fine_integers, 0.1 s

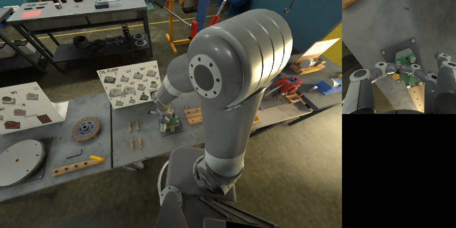R 330 251 84, 0 0 -100, 100 -2 0, 5, tips 0 -17 158, 30 99 175, 0 12 160, -30 96 176. Base. Head 8 60. Camera 6 166 791, 50 7 -87, 14 -99 0
32999,25085,8450,-22418,-21994,-5,544,0,-1650,15785,3034,9897,17459,0,1223,16031,-3034,9608,17553,0,0,0,1393,10466

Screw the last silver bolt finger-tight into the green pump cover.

32994,25206,8525,-22324,-22107,-23,0,0,-1451,15685,3034,9944,17480,0,923,15930,-3034,9659,17574,5,11,2,1391,10450
